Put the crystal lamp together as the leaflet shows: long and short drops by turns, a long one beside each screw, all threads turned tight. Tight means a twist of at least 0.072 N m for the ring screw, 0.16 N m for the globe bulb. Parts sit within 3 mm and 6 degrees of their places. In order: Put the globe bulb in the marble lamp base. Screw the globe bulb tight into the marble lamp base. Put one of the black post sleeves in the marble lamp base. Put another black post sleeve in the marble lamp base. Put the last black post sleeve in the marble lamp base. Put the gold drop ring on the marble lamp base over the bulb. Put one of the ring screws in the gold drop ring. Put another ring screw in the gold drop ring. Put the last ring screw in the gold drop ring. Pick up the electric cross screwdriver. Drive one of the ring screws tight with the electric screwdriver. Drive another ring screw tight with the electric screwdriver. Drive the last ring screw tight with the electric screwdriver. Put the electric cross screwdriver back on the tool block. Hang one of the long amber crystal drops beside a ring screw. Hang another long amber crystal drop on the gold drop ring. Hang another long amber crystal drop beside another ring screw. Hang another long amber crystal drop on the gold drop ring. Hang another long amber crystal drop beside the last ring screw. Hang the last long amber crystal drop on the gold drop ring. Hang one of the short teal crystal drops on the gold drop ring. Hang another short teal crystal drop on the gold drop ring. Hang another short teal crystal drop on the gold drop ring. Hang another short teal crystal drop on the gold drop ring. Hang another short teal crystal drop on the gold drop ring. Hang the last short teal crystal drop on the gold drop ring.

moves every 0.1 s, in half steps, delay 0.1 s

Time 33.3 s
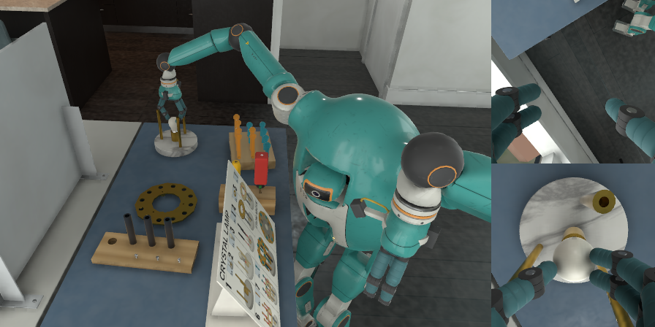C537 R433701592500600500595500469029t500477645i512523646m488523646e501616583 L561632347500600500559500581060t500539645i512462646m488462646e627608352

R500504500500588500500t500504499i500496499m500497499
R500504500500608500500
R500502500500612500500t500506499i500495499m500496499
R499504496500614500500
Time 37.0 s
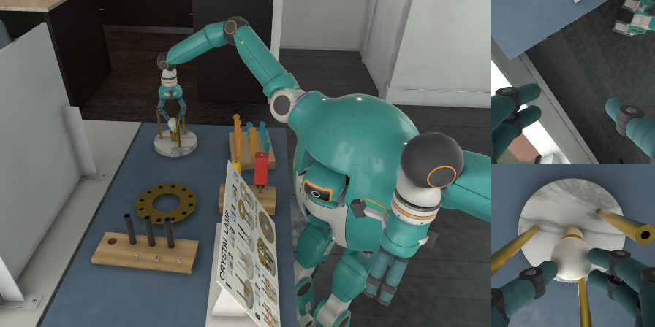C537 R433699592499600500591501541030t500476645i512523647m488523646e498608576 L561632347500600500559500581060t500539645i512462646m488462646e626608352

R498500501499384498500t500498500i500503500m500502500
R499500503499386498500t500498500m500502500
R498500501498384501500
R500500500500386500500
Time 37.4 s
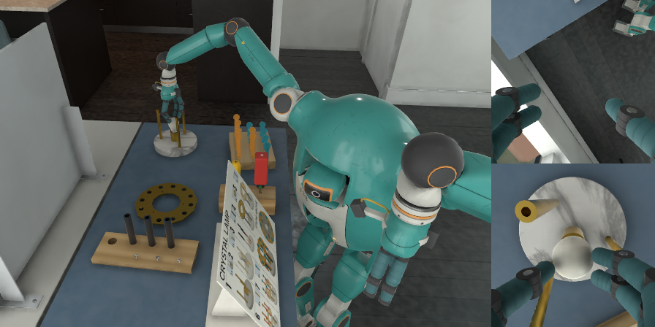C537 R432699592500600499528501596034t500474645i512526647m488524646e498610578 L561632347500600500559500581060t500539645i512462646m488462646e627608352

R501500502500384500500
R500500500498384501500
R500500500500386500500
R504502499499386498500
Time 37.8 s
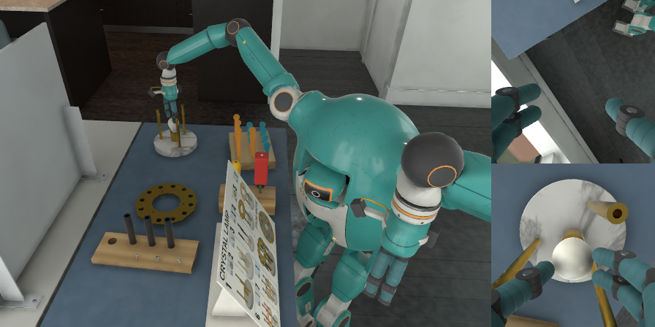C537 R432699592500600500444500583035t500474645i512526647m488525646e499610579 L561632347500600500559500581060t500539645i512462646m488462646e626608352

R500500500500384500500
R498500501500384500500
R500500500500386500500
R497500497498386501500
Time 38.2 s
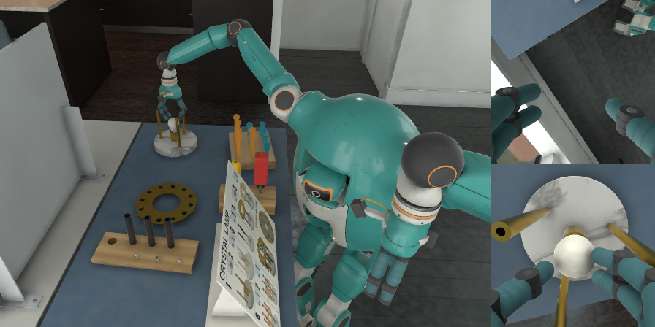C537 R433699592499600500401499512035t500473645i512525647m488525646e500611580 L561632347500600500559500581060t500539645i512462646m488462646e626608352

R497500499499392498500
R497500497499432498500
hold
hold
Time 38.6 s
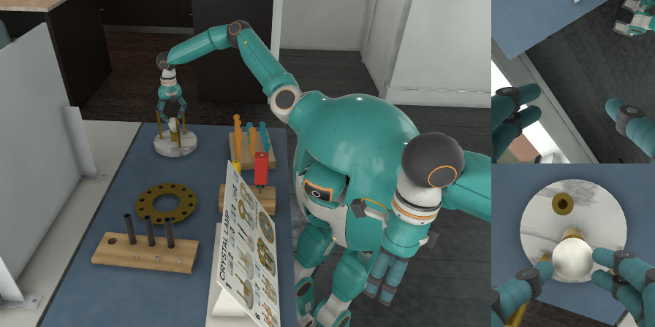C537 R432699592500600500408500461035t500473645i512526647m488525646e500612580 L561632347500600500559500581060t500539645i512462646m488462646e626608352

R500500500500500500500
hold
Rt500503500i500496500m500497500
R500506500t500504500i500495500m500496500
R502512499i500495500
R502510499t500504500i500495500m500496500
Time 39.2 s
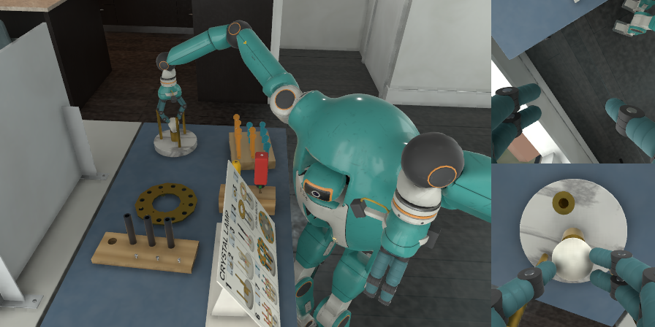C537 R432701592500600500408500461028t500477645i512522647m488522646e499613580 L561632347500600500559500581060t500539645i512462646m488462646e626608352

R500504500500508500500t500499500i500495500m500496500
R500504500500546500500t500503499i500497499m500498500
R500504500500588500500t500505498i500496498m500497499e501502502
R503504501500608500500i500497499m500498499
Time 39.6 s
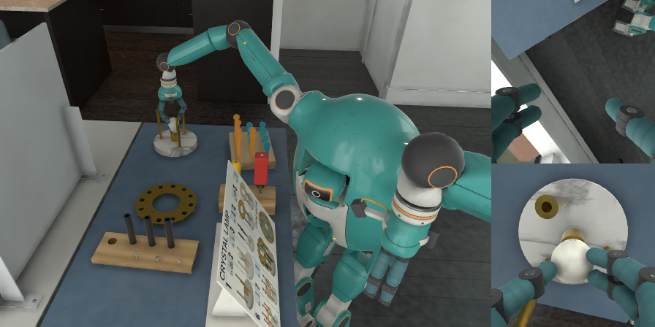C537 R432701591500600499400499493026t500478645i512519646m488522647e499612580 L561632347500600500559500581060t500539645i512462646m488462646e627608352

R501504508502614499500t500504499
R500506506501614497500i500497499m500496499
R502504506499616498500
R505504507499616498500
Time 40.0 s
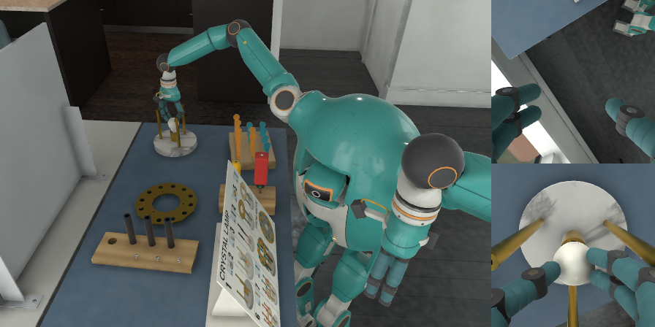C537 R432701591499600500429499570025t500479644i512521647m488522646e499611580 L561632347500600500559500581060t500539645i512462646m488462646e626608352

R504504505499614498500m500497499
R504504500499614498500m500497499
R499506496502614499500i500497499
R499506498502614499500
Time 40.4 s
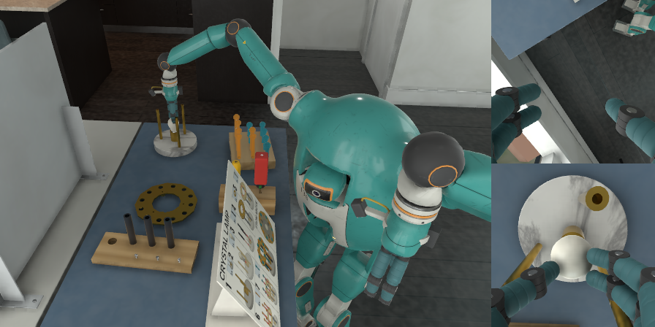C537 R433700592500600500504500600024t500479644i512521646m488519646e498610578 L561632347500600500559500581060t500539645i512462646m488462646e627608352

R498506501500614500500
R501506502500612500500i500496499
R502506499500612500500
R502506499500614500500
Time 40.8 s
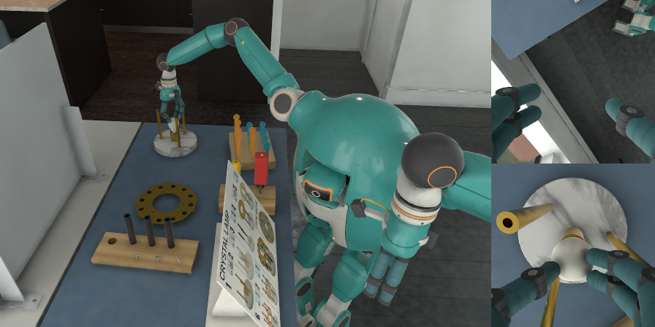C537 R432700592499600500577500564023t500480644i512520646m488520646e497609577 L561632347500600500559500581060t500539645i512462646m488462646e627608352

R504508500500608500500
R502508499500568500500
R502506499499524498500
hold
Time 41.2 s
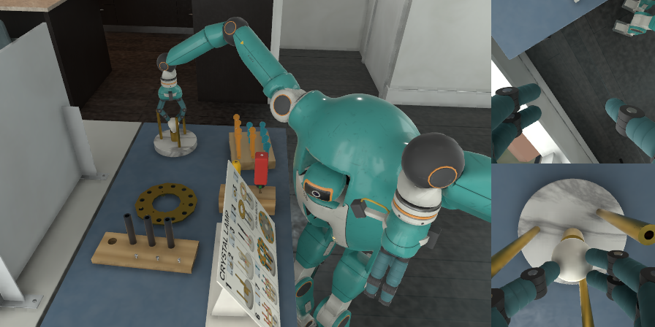C537 R432700592500600500598500518023t500479644i512519646m488520646e497609576 L561632347500600500559500581060t500539645i512462646m488462646e627608352

hold
R502500499t500502500i500498500
R502494499500494500500t500501500i500499500
R502494499500458500500t500499500i500501500m500501500
R503496501500416500500t500497500i500503500m500503500
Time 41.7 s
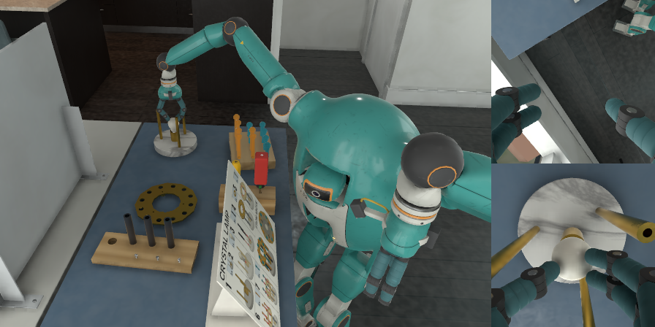C537 R432700592500600500597500524022t500479644i512518646m488519646e497608576 L561632347500600500559500581060t500539645i512462646m488462646e627608352

R500498500498398501500t500496500i500505500m500505500
R498500501498394501500t500493500i500508500m500507500
R499500503500396500500t500493501i500510501m500508501
R500500500500396500500t500494501i500509501m500507501
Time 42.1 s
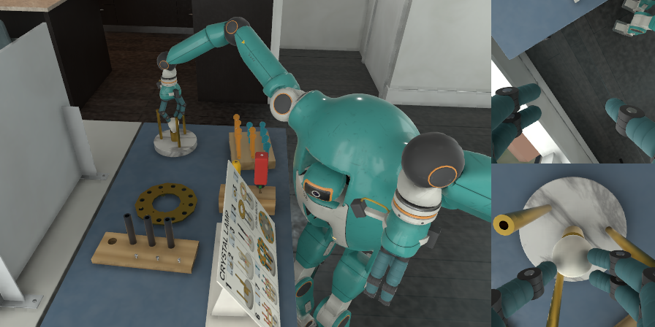C537 R433699592500600500554501584034t500474644i512524646m488525646e498609578 L561632347500600500559500581060t500539645i512462646m488462646e627608352

R499500503500394500500t500496501i500505501m500507501
R500504504499400498500i500502500m500507501
R501514502500438500500m500503500
R500524500t500499500m500501500
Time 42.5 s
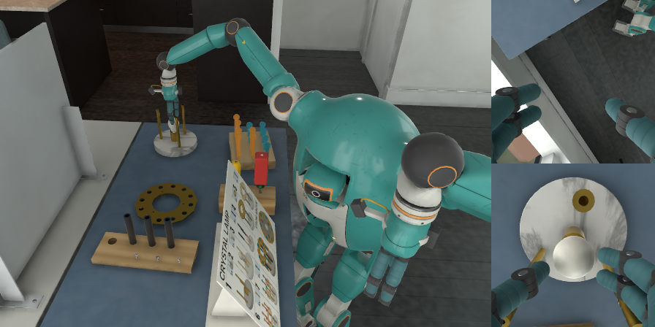C537 R432700592500600500484500599045t500469646i512531647m488531647e498610579 L561632347500600500559500581060t500539645i512462646m488462646e627608352

R501524497
R503524497
R506516498t500499500
Rt500499500
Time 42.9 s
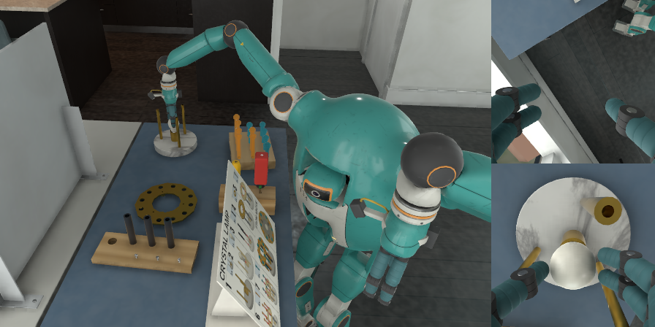C537 R432704592500600499481501598046t500468646i512531646m488531647e497612578 L561632347500600500559500581060t500539645i512462646m488462646e627608352

Rt500499500
hold
Rt500504500i500496500m500496500
Rt500505500i500495500m500495500
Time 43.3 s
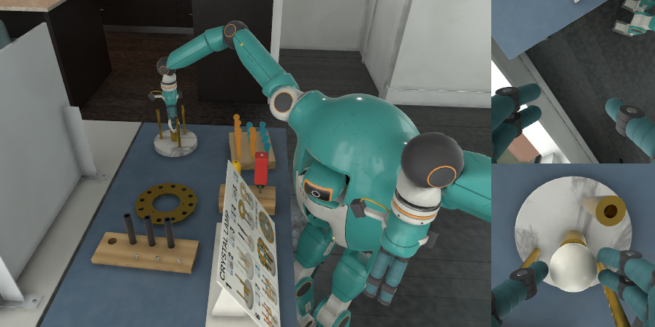C537 R432704592500600500481500598046t500468646i512531646m488531647e497612578 L561632347500600500559500581060t500539645i512462646m488462646e627608352

Rt500505500m500495500
Rt500501500i500495500m500495500
Rt500505499i500497499m500497499
Rt500514496i500491498m500490498
Rt500523492i500485495m500484495
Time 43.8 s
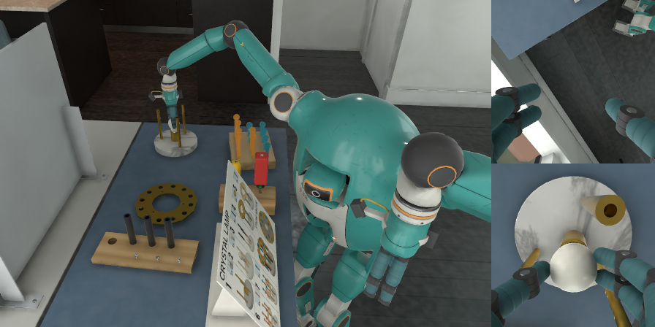C537 R432705592500600500480500598037t500472645i512526646m488527647e497612578 L561632347500600500559500581060t500539645i512462646m488462646e627608352

Rt500524491i500483495m500482495
Rt500524491i500481494m500481494
R501502502500510500500
R500502500500522500500
R500500500500530500500
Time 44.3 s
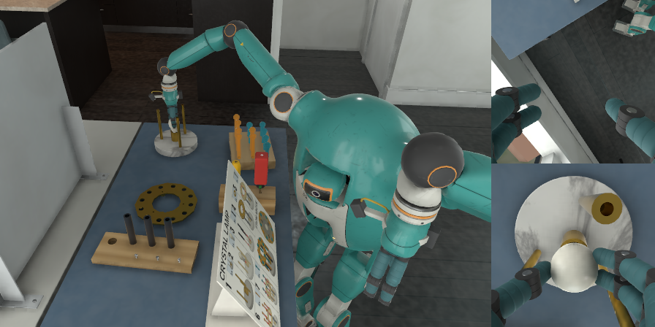C537 R433705592500600500488500599036t500473645i512526646m488527646e497612578 L561632347500600500559500581060t500539645i512462646m488462646e627608352

R500500500500532500500
R501502502500530500500t500521493i500484496m500483496
R500502500500526500500t500517495i500487497m500487497
R500500500500516500500t500518494m500486496
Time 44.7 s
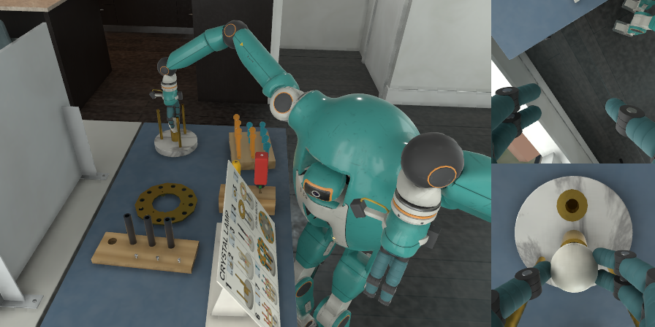C537 R432705592500600500510500599036t500473645i512526646m488527647e496612578 L561632347500600500559500581060t500539645i512462646m488462646e627608352

Rt500520493i500484495m500484495
Rt500517495i500487497m500487497
hold
Rt500513497i500490498m500490498
Rt500504499i500496499m500496499
R500500500500498500500t500499500i500501500m500501500
R500500500500484500500t500498500i500502500m500502500
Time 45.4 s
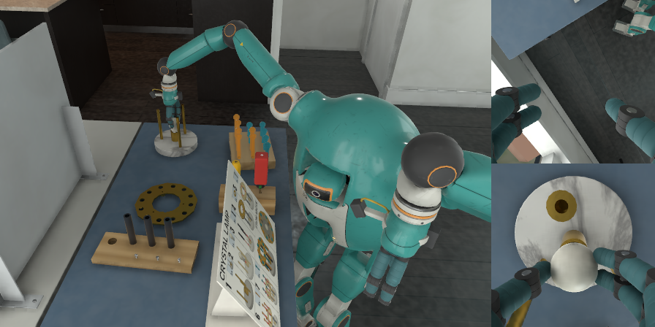C537 R432705592500600500512500599039t500471645i512527647m488528647e496612578 L561632347500600500559500581060t500539645i512462646m488462646e627608352

R500502500500466500500t500497500i500503500m500503500
R500502500500456500500
R500500500500458500500
R500500500500474500500i500501500
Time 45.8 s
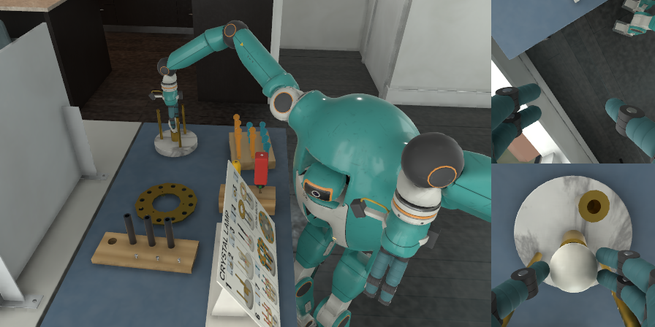C537 R433705592500600500484500599044t500469645i512529647m488530647e497612578 L561632347500600500559500581060t500539645i512462646m488462646e627608352

Ri500501500
Ri500501500
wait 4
R501500502t500499500
hold
hold
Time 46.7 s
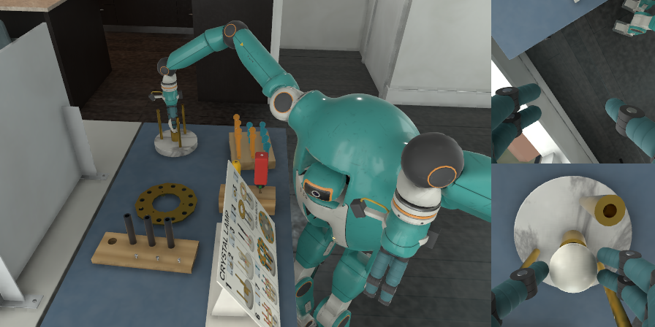C537 R432705592500600500481500598046t500468645i512530647m488530647e497612578 L561632347500600500559500581060t500539645i512462646m488462646e627608352

hold
Rt500505500i500495500m500495500
hold
Rt500505500i500495500m500495500
Rt500499500i500495500m500499500
Rt500509497i500494498m500493498
Rt500518494i500488496m500486496
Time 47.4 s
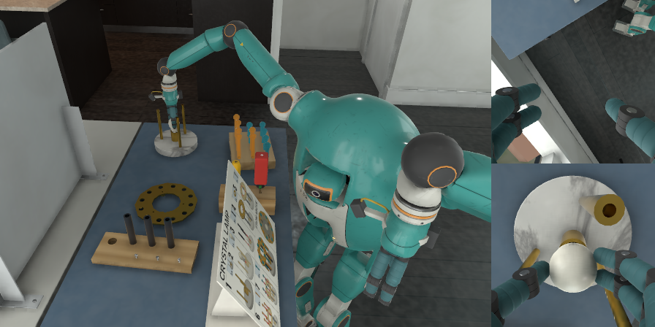C537 R433705592500600500481500598038t500471645i512526647m488526647e497612578 L561632347500600500559500581060t500539645i512462646m488462646e627608352

Rt500526491i500483494m500481494
hold
R500500500498506501500i500483495
R500500500498516501500
R500500500500524500500t500521493i500484495m500484495
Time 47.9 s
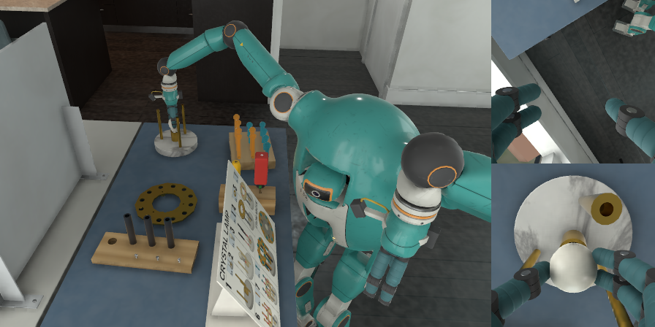C537 R433705592500600499486501599036t500472645i512525646m488526646e497612578 L561632347500600500559500581060t500539645i512462646m488462646e627608352

R500500500500530500500t500517495i500488497m500487497
R500500500500532500500
R500500500501530502500
R500500500500522500500t500517495
